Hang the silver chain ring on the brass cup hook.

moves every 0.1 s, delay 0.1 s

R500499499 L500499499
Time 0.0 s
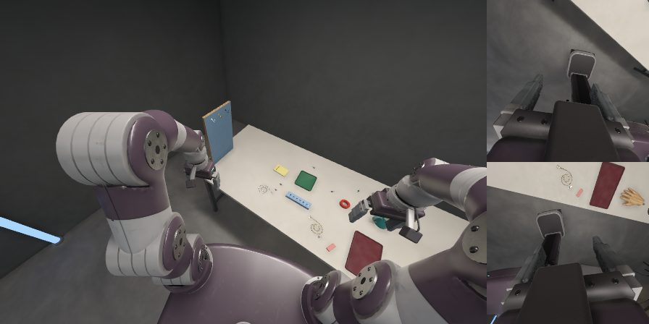C549 R597625296500600500597500476094e557533251 L460639338500600499597500476094e461537285

B503502498
B510506491
B519512483
B528518475
B536523467
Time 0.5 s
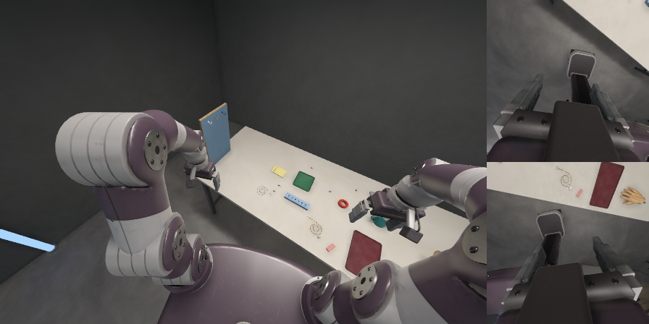C549 R597625297500600501597500476094e556533252 L460639339499600500597501476094e460537285

B543527461
B549531457
R500500501 L500500501 B552532454
B554533452
B554533452
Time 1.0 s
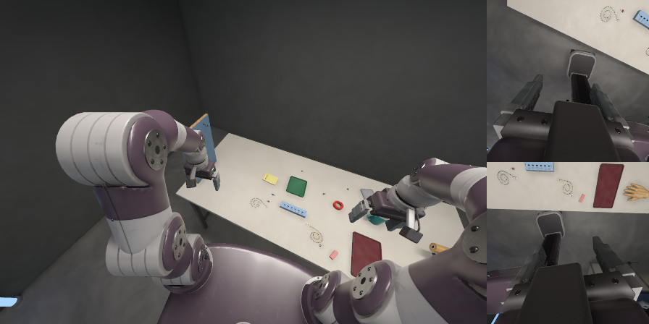C549 R597625296500600501597500476094e557533251 L460639338500600499597500476094e462537285

B553533453
B550531456
B545527460
B538523466
B529519473
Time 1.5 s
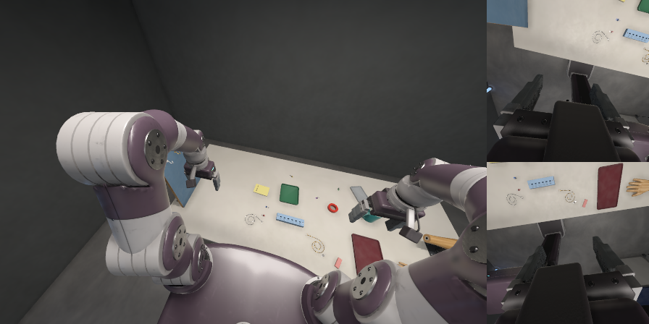C549 R597625296500600500597500476094e558533248 L461640337500600499597500476094e462537281

B521514481
B512508490
hold
hold
hold
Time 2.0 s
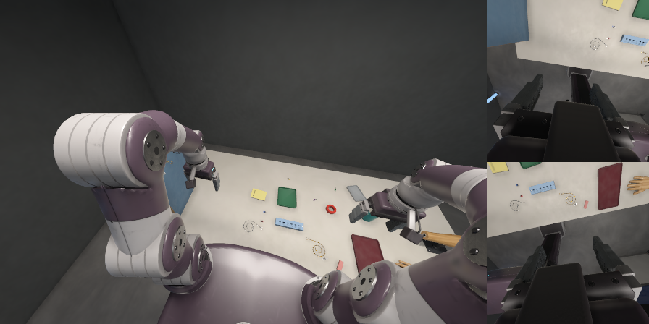C549 R597625295500600500597500476094e557533250 L460639337500600499597500476094e461536283

hold
hold
hold
hold
hold
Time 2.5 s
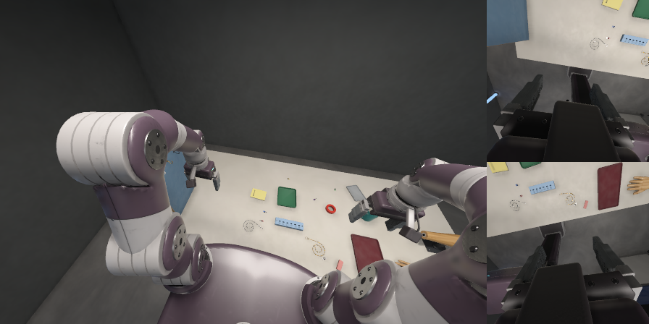C549 R597625296500600500597500476094e557533251 L460639338500600499597500476094e461537285

hold
hold
L506507499500504500500
L512515499500508500496
L520523500500512500500
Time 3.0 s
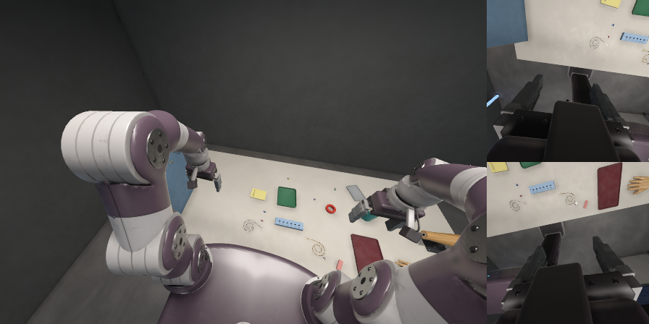C549 R597625296500600501597500476094e557533251 L462642338499600499596500472093e461537286

L526531500500516500496
L530536499501519500500
L532538498501521499497
L532539498501521499500
L531541499501522499496
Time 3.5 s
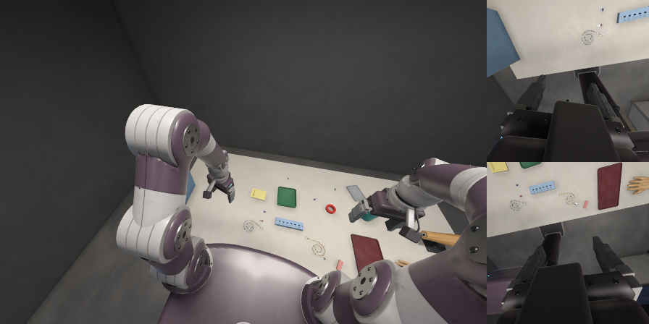C549 R597625296500600500597500476094e557533251 L478661338498600499581501442083e468543299

L531541499500522499500
L530541498500522499496
L530542498501523498500
L529542499501523498496
L528543499501523499500
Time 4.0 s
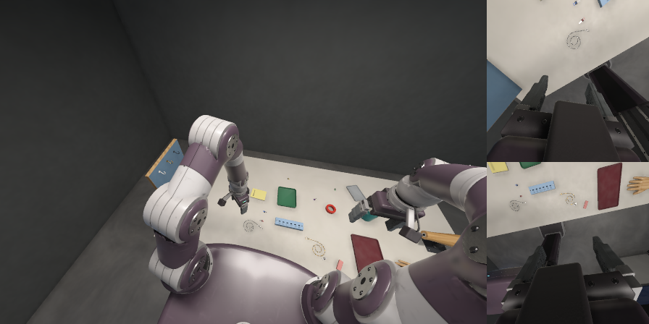C549 R597625296500600500597500476094e556533251 L494685337499600499549500413071e484559315

L527544499501523499496
L527544499501524499500
L526544498501524499496
L524545498501524498500
L523546499500524498496
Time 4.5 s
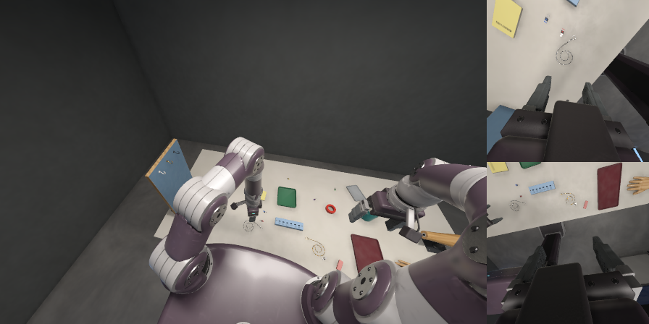C549 R597625296500600500597500476094e556533251 L509710337499600500506500400063e500581323

L523547499501525499500
L522547499501525499496
L520546499501525499500
L519546499501525499496
L517544500501524499500
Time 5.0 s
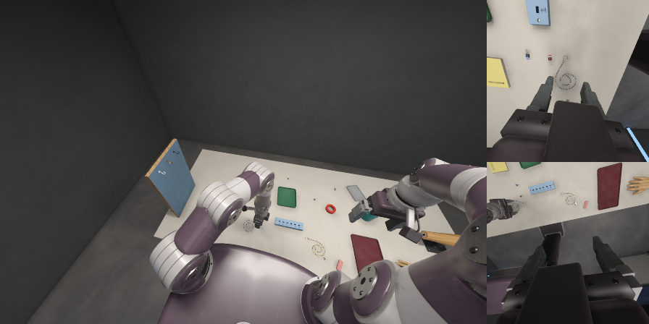C549 R597625296500600500597500476094e556533251 L521737337499600499460499409051e510608324

L514540499500521499500
L511530499501516498500
L507520500501511498500
L503509500501506499500
L500502500
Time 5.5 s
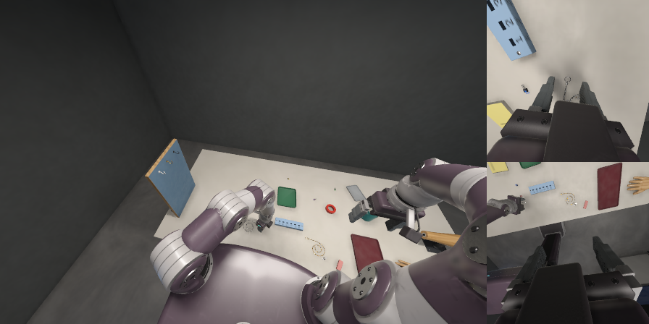C549 R597625296500600500597500476094e556533251 L527754336500600499433499425051e513629321

hold
hold
hold
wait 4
L497504500500500500486
L495509501500500500479
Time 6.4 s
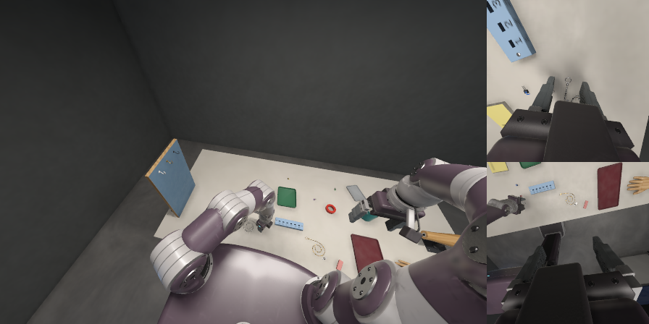C549 R597625296500600500597500476094e556533251 L527754337500600500433500426051e513629321

L495511501
L497510500
L498508499
L499507499
L500506500
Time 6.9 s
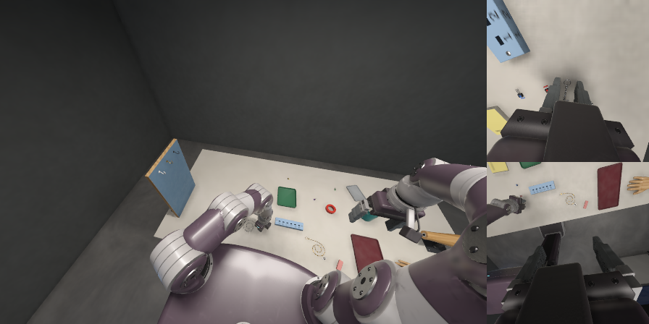C549 R597625296500600500597500476094e556533251 L526760337500600500433500426030e512635321

L499505499
L499502500
hold
hold
hold
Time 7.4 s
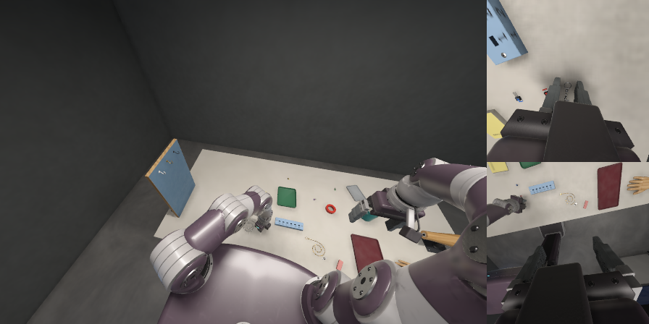C549 R597625296500600500597500476094e556533251 L526762337500600500433500426030e511638321

hold
L499499499500500500470
hold
hold
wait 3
L498492499500497500500
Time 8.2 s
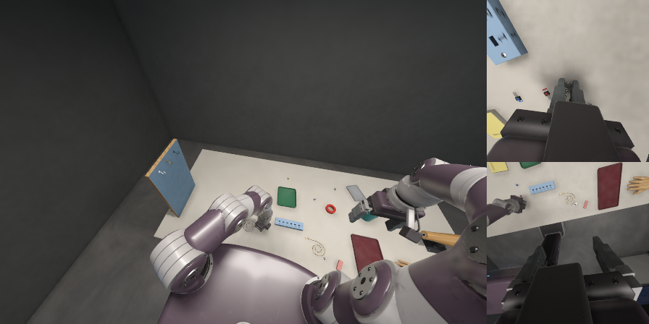C549 R597625296500600500597500476094e556533251 L526762337500600500433500426014e511638321

L497483499500492499500
L497474500500487499500
L496467500499484500500
L496462500499481500500
L495458500499479500500
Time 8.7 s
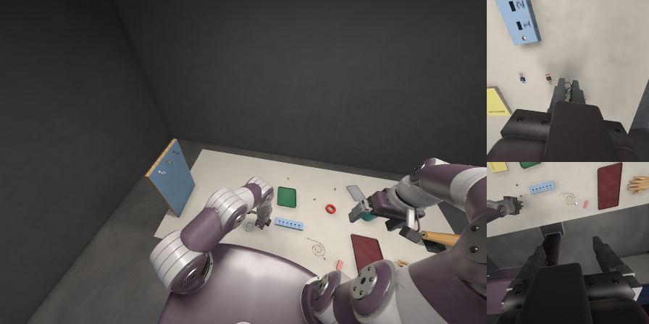C549 R597625296500600500597500476094e556533251 L525749337501600500451501413014e512626323

L494454500499477500500
L494450500499475500500
L494448499499474500500
L494447500499473499500
L494447500499472499500
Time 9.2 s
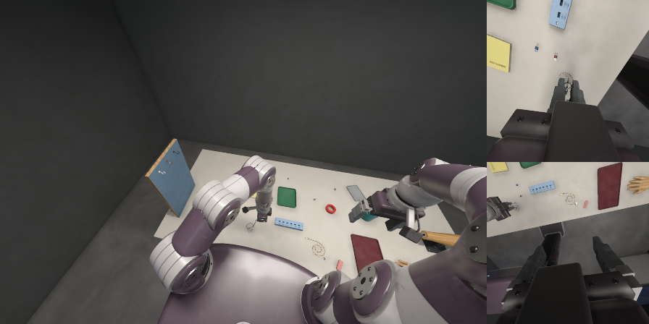C549 R597625296500600500597500476094e556533251 L522723338502600501495501400014e510600323

L495446500499472499500
L495446500499473499500
L494447500499473498500
L494446501500473498500
L494446500500473498500
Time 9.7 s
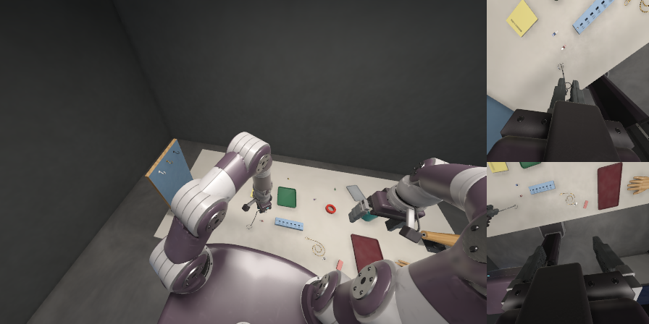C549 R597625296500600500597500476094e556533251 L520693338505600503547500412014e502572317

L493448500500472498500
L490449501500472498500
L485452501500473498500
L479456501501473498500
L472461502501472498500
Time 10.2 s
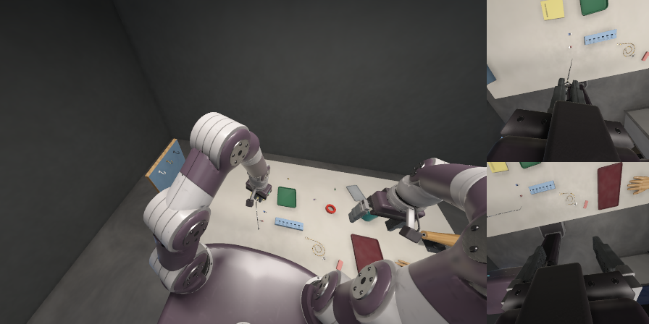C549 R597625296500600500597500476094e556533251 L514665339507599508585498447014e489551305

L466465502501472499500
L459470502502472499500
L454475502503472500500
L450480502503472500500
L448483503504473501500
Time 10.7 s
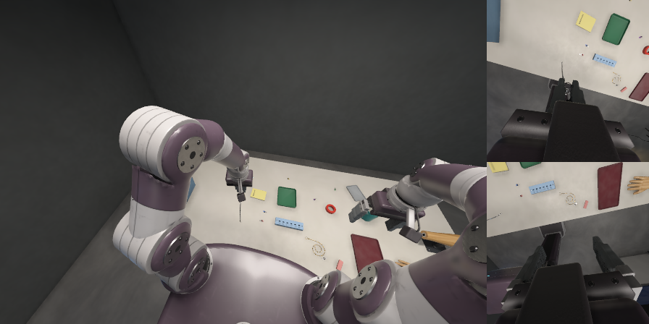C549 R597625296500600500597500476094e557533251 L494649340504599516600496497014e473540291

L446487503504473502500
L446490502504472502500
L445492502505472502500
L443494503505472503500
L444496502504473504500
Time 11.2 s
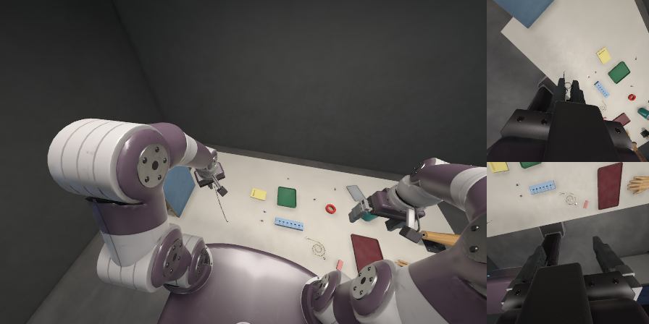C549 R597625296500600500597500476094e557533251 L464643341494597523588494547014e463536280

L447496502504474504500
L450496502504475503500
L454496501504477503500e494499504
Re501499501 L459496501504480503500e494497508
L464496501503483503500
